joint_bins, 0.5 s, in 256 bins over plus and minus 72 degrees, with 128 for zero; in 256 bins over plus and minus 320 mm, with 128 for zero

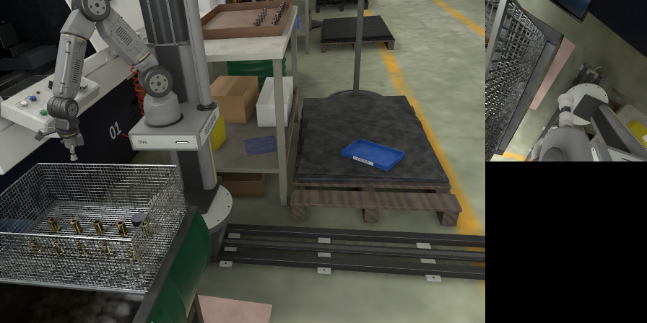R joints 55 23 23 128 -33 31 -139, 364 -231 612, 0 -15 -99, -72 -68 11, 40. Torso joints 322. Base. Camera 1398 634 1246, -83 -20 -51, -18 98 -9

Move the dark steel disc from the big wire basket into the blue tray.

130 121 132 131 133 125 127 255 128 128 128 128
